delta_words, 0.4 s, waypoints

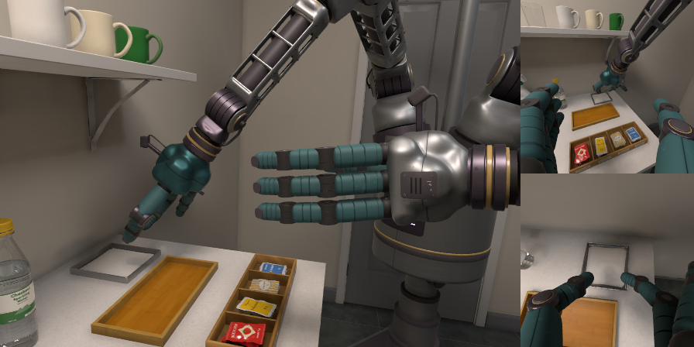R -276 310 774, -59 81 3, 11 5 99, 59, tips 0 -45 231, 37 164 207, 0 43 234, -37 164 207. L 85 120 560, -83 13 54, 55 1 84, 202, tips 0 120 232, 37 -117 234, 0 -117 234, -37 -117 234. Camera 1320, 1 21 98, 100 -4 0

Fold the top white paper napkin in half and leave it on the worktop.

R left 30 down 16 near 10 tipaway 3 cw 6 open 1t500500500i500500500m500500500r500500500 L left 1 tipaway 0
